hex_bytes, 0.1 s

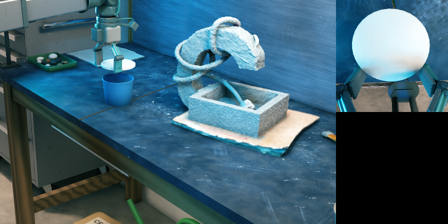R -170 495 1583, 0 100 0, 64 0 -77, 91. Camera 613, 1 37 93, 100 -2 0

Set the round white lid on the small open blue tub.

7EB81783F800800800181
